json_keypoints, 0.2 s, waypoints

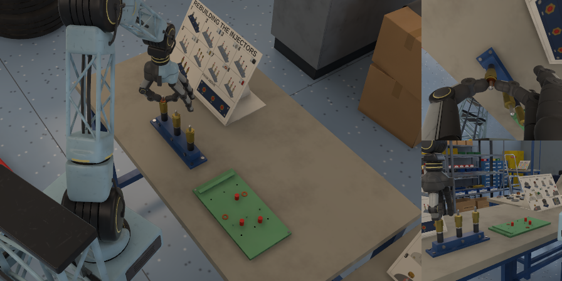R 615 241 135, -1 0 -100, 54 -84 -1, 11, tips 0 -19 158, 30 95 176, 0 15 160, -30 95 176. Camera -392 -682 1434, 54 39 -74, 58 -81 0
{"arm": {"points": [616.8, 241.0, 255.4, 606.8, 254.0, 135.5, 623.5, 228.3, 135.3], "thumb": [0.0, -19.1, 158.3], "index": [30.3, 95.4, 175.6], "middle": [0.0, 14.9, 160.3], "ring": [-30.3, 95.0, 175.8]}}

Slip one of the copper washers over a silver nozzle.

{"arm": {"points": [616.9, 241.2, 256.2, 606.6, 255.2, 136.4, 623.8, 227.5, 136.1], "thumb": [0.0, -20.0, 158.3], "index": [30.3, 95.1, 175.8], "middle": [0.0, 15.9, 160.3], "ring": [-30.3, 95.1, 175.8]}}
